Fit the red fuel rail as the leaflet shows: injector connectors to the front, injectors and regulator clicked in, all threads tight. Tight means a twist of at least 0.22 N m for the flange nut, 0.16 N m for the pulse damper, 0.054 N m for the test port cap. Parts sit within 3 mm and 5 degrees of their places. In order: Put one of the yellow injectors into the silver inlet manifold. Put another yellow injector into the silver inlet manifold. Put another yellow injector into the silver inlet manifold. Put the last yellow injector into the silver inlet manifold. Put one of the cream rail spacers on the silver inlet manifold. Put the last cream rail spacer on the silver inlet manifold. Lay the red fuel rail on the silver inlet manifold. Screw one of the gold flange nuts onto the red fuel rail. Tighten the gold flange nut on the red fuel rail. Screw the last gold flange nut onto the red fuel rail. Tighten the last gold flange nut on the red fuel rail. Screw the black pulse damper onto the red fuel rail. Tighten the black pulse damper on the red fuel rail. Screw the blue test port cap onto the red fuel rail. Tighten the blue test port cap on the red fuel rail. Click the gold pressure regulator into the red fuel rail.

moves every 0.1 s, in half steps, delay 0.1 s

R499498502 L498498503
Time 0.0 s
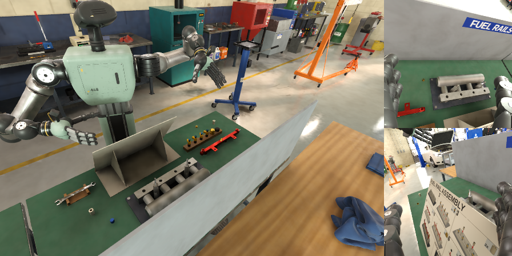C538 R403629404597507525524512404126t500425645i523574647m500574647r477574647e286664429 L522597454526549417413475458126t500576645i523426647m500426647r477426647e497602575

R499494502 L498494503
R496482502e500484500 L499482502e500484500
R496466502e499466502 L497466500e500466500
R498454503e500456500 L496452502e501456498
R498446503e502454494 L496444502e504452498
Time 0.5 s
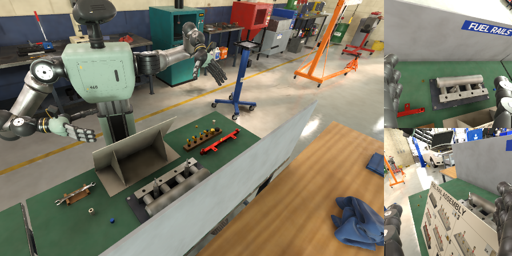C538 R403623404597507525524512404126t500425645i523574647m500574647r477574647e287661429 L522591454526549417413475458126t500576645i523426647m500426647r477426647e497599575

R499450502e501456496 L498450503e501454498
R499458502e500458500 L499458502e500460500
R497460500e499460502 L499458502e500460500
R496458502e500460500 L498456503e500460500
R498462503e499462502 L496460502e499462502
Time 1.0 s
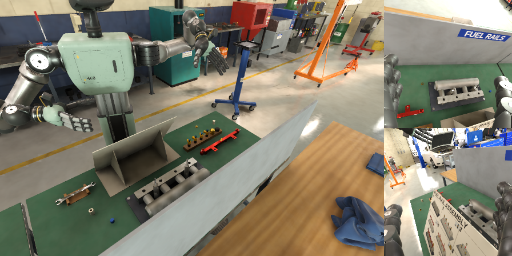C538 R403611404597507525524512404126t500425645i523574647m500574647r477574647e287649428 L522579454525550417413475458126t500576645i523426647m500426647r477426647e498586574

R498464503e499462504 L496464502e499464502
R499474502e499466509 L498474503e495470504
Le495486504
hold
hold
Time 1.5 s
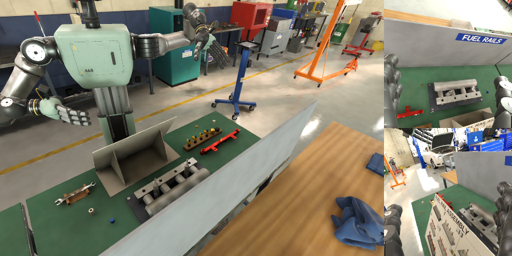C538 R403604404597507525524512404126t500425645i523574647m500574647r477574647e286640429 L522572454525550417413475458126t500576645i523426647m500426647r477426647e497578575

L497496500
R496496502
B500500501
B503499510
B507497526
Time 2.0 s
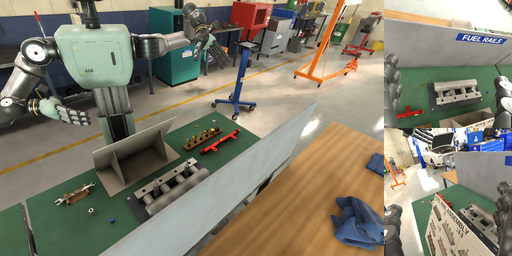C538 R403604404597507525524512404126t500425645i523574647m500574647r477574647e286640429 L522572455526549417413475458126t500576645i523426647m500426647r477426647e497578575

B512496542
B515495555
B518494563
B519493566
B518494564
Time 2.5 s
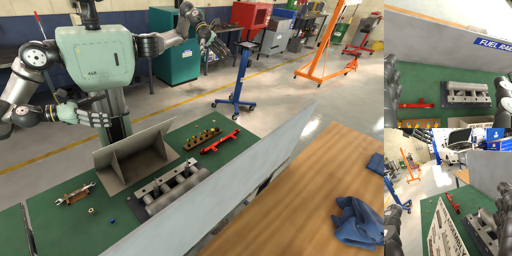C538 R422604402590507543542512410126t500425645i523574647m500574647r477574647e300640407 L529572474541549423422475442126t500576645i523426647m500426647r477426647e483578586

B515495557
B512495546
B508497530
B504499514
hold
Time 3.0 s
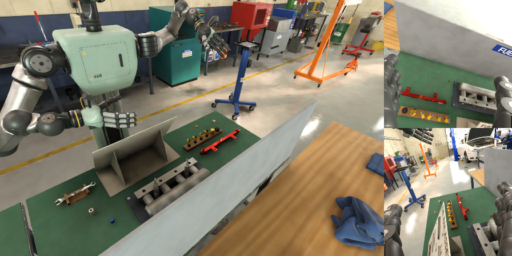C538 R439604403581507558557512419126t500425645i523574647m500574647r477574647e320640384 L532572492554549432433475430126t500576645i523426647m500426647r477426647e466578595

hold
hold
hold
hold
Li500499500r500499500
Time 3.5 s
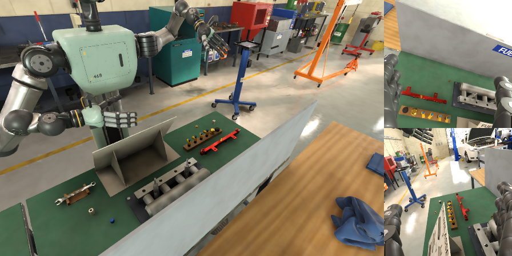C538 R439604403581507558557512418126t500425645i523574647m500574647r477574647e321640384 L532572492554549432433475430126t500576645i523426647m500426647r477426647e465578596

Li500492496r500492496
Li500484492r500484492
Li500481489r500481489
Li500483489r500483489
Li500487491r500487491
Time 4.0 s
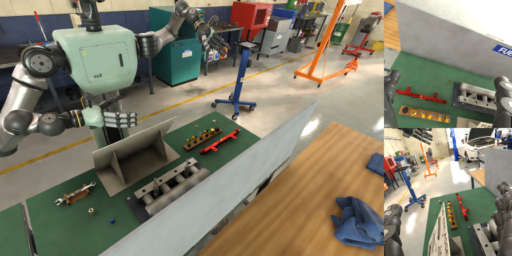C538 R439604403581507558557512418126t500425645i523574647m500574647r477574647e321640384 L532572492554549432433475430126t500576645i523409638m500426647r477409638e466578596

Li500491493r500491493
hold
Li500498498r500498498
R495500494499500502500 Lt500497500m500503500
R491500479494502505500 Lt500493500m500507500
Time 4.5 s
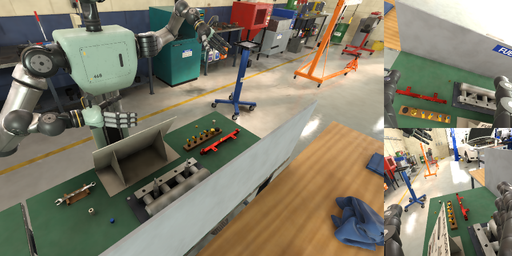C538 R439604403581508558557512419126t500425645i523574647m500574647r477574647e321640384 L532572492554549432433475430126t500575645i523398630m500426647r477398630e466578596

R487500459489504509500 Lt500491500m500509500
R482500438481504516500 Lt500490500m500510500
R478500423473506520500 Lt500490500m500510500
R476500412467510526500 Lt500492500m500510500
R475502407465512529500e473384437 Lt500494500m500511500
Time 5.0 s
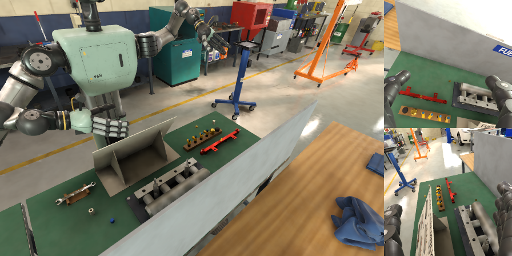C538 R435605387581528551552505414126t500425645i523574647m500574647r477574647e318628374 L532572492554549432433475430103t500562646i523398629m500441647r477398629e465578596

R473504403464512531500e464362443 Lt500494500m500511500
R472506404461512531500e472368456 Lt500494499m500511500
R472508404461512531500e491392467 Lt500493499m500511500
R474512406462514530500e510416473 Lt500492499m500511500
R475518407462514530500e519432477 Lt500491500m500512500
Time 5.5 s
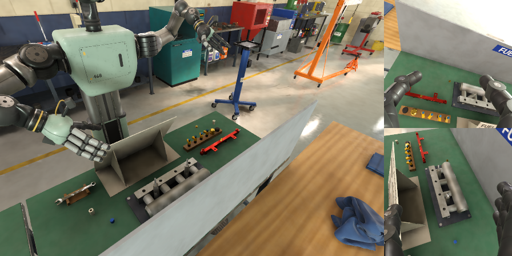C538 R428608360572565525543488410126t500425645i523574647m500574647r477574647e312596360 L532572492554549432433475430078t500553645i523398629m500458647r477398629e465578596

R477526411462512530500e520446482 Lt500491500m500512500
R478530413464512526500e518452485 Lt500491500m500512500
R479534419468510524500e514460490 Lt500491500m500512500
R479538426472508522500e512470494 Lt500491500m500506500
R483538444478508517500e507480497 Lt500490500m500505500
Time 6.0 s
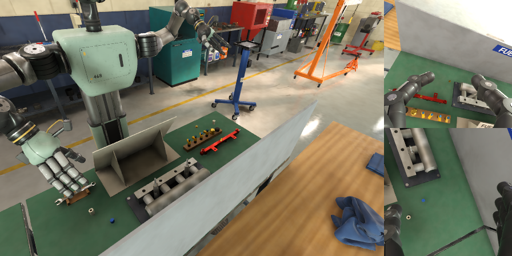C538 R422616334554584494538469413126t500425645i523574647m500574647r477574647e316582356 L532572492554549432433475430048t500541645i523398629m500475647r477398629e466578596

R489532460485506511500e507490497 Lt500489500
R495520477489502505500e501494498 Lt500488500
R497510490 Lt500497500m500504499
Lt500491498i500504503m500515495r500504503
Lt500497500i500499500m500499500r500499500
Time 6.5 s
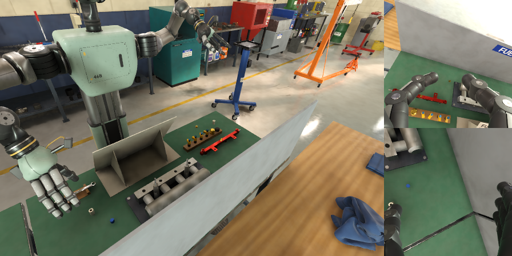C538 R420623326548586484538463415126t500425645i523574647m500574647r477574647e317578356 L532572492554549432433475430031t500529645i523398629m500480646r477398629e465578596

Lt500498500i500499499m500497501r500499499
Lt500498500m500492502
Lt500498500
R499498504 L498498503
L497498505
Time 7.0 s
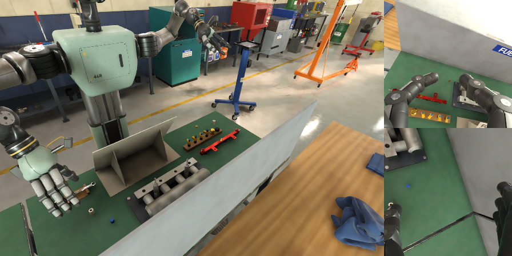C538 R420623326548586484538463415126t500425645i523574647m500574647r477574647e317578356 L532572492554549432433475430028t500525645i523398629m500479646r477398629e466578596

hold
L496498502
hold
hold
L500502500
L503510492499500504500
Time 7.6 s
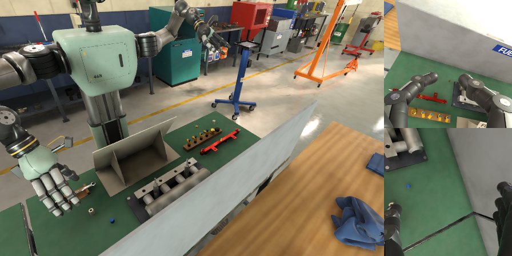C538 R420622326548586484538463415126t500425645i523574647m500574647r477574647e317578356 L532572492554549432433475430028t500524645i523398629m500478646r477398629e465578596

L505524482499500509500e525498496
L510538473500498514500e539498486
L512552462501496520500e552498483
R499498502e503502500 L513568453501496523500e561498477
L509582445503496527500e572500468
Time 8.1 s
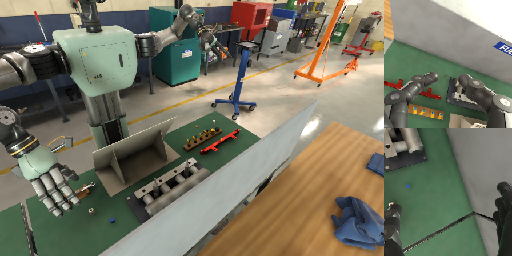C538 R420623326548586484538463415126t500425645i523574647m500574647r477574647e317579356 L534583484548556432439466429028t500524645i523398629m500478646r477398629e473578593

L503594441506496529500e575494460
L493612441511494530500e579498453
L484620440515492528500e585496445
Re504502501 L475624446519492525500e583496438
L463632455522492525500e583496431
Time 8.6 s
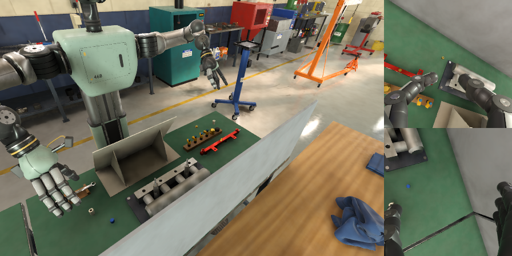C538 R420622326548586484538463415126t500425645i523574647m500574647r477574647e317579356 L534613468533573441453458422028t500524645i523398629m500478646r477398629e493577582

L458630466525492520500e578494428
L455626480528492515500
L453618494529494511500
L454610507528496505500
L458598517526496501500e547502423
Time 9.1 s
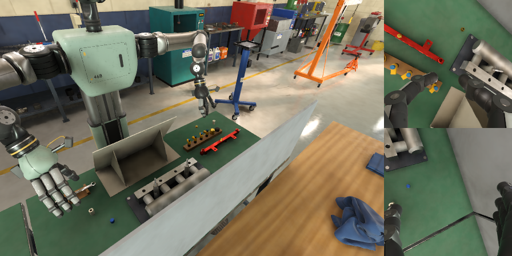C538 R420622326548586484538463415126t500425645i523574647m500574647r477574647e317578356 L522649461524590463464473411028t500524645i523398629m500478646r477398629e513577562

L464584523526498498500e540488423
L473568528523498495500e536488428
L476558530521500495500e525496437
L483544527516502494500e523498450
L488532524513500495500e513498460
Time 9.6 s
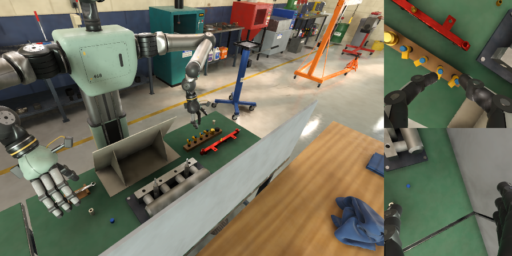C538 R420623326548586484538463415126t500425645i523574647m500574647r477574647e316578356 L514670468527595484465494407028t500524645i523398629m500478646r477398629e523576543

Re505502496 L492520519510500497500e512498469
L495512511e505498482
Le502502494
hold
hold
